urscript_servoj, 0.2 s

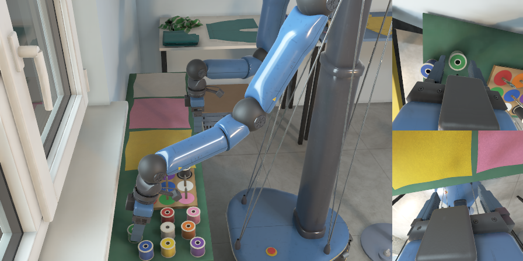R joints -28 -1 104 0 -103 28, 386 -53 816, 0 0 -100, 0 -100 0, 94. L joints 28 28 57 7 -72 -30, 595 462 789, 26 0 -97, -1 -100 0, 57. Torso joints 703. Base. Camera 480 1312 1682, -5 -83 -55, -100 7 0
servoj([-0.4898, -0.0216, 1.8213, -0.0002, -1.7997, 0.4897]) # right
rq_move(0) # right
servoj([0.4941, 0.4945, 1.0027, 0.1282, -1.2633, -0.5258]) # left
rq_move(100) # left
set_torso([0.703])
set_base([0.000, 0.000, 0.0000])

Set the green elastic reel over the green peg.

servoj([0.4909, 0.5123, 0.9438, 0.1289, -1.2194, -0.5279]) # left
set_base([0.000, 0.000, 0.0001])
